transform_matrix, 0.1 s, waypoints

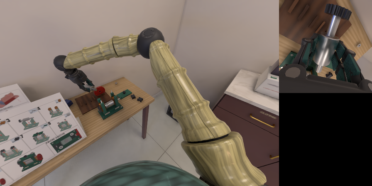R 777 232 934, 28 -19 -94, 76 -56 34, 42. Camera 134 -19 1360, 74 -17 -65, -23 -97 0
matrix: 0.587 0.760 0.279 0.777 0.810 -0.555 -0.190 0.232 0.010 0.337 -0.941 0.934; gripper: 0.042

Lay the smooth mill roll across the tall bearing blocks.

matrix: 0.388 0.850 0.355 0.749 0.921 -0.363 -0.137 0.203 0.012 0.381 -0.925 0.963; gripper: 0.032
